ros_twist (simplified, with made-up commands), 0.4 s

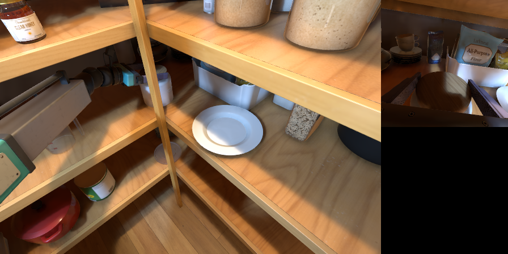R 992 -192 146, 66 -70 -27, -72 -69 0, 119. Camera 227 -410 565, 70 8 -71, 6 -100 -6

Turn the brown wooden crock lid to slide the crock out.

twist: {linear: {x: -0.048, y: 0.000, z: -0.001}, angular: {x: 0.00, y: 0.01, z: -0.52}}
gripper: {position: 0.109}
